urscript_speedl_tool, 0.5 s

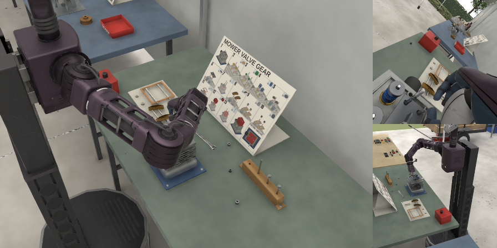R -32 903 937, -3 100 7, -50 -8 86, 6, tips 14 26 91, 15 53 92, 5 37 62, -8 34 55, -18 32 49. Base. Camera 1080, 1 70 71, 100 -1 0

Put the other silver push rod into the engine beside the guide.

speedl(in_tool([-0.014, -0.016, -0.017, 0.00, 0.00, 0.05]), a=5)
rq_move(227)
set_thumb([0.000, -0.004, 0.000])
set_index([0.000, 0.004, 0.000])
set_middle([0.000, 0.000, 0.000])
set_ring([0.000, 0.000, 0.000])
set_little([0.000, 0.000, 0.000])
set_base([0.000, 0.000, 0.000])
